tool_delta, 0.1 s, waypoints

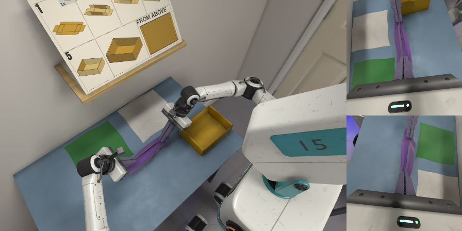R -29 867 436, -43 86 -30, -66 -7 75, 2. L -159 868 323, 35 86 38, 65 8 -75, 2. Base. Camera 969, 2 84 54, 100 -2 0

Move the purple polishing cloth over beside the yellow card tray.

R494486507495499497498 L494510506505500503502 B499500500
